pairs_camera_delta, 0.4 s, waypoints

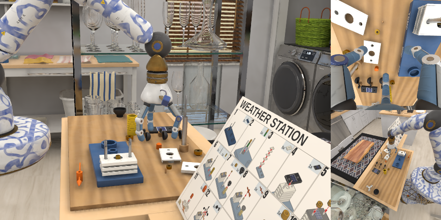R -28 65 1077, -3 97 25, -97 -9 21, 93, tips 0 -55 146, 47 27 147, -47 27 147. Base. Camera 1336, 3 -96 -27

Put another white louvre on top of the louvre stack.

position x=+32 y=+39 z=+45 rotation rx=+1.2 ry=-18.6 rz=-5.2 grip=+1 thumb thumb_x=+0 thumb_y=+0 thumb_z=+0 index index_x=+0 index_y=+0 index_z=+0 middle middle_x=+0 middle_y=+0 middle_z=+0 | base forward=+0 left=+0 turn_left=+0.0
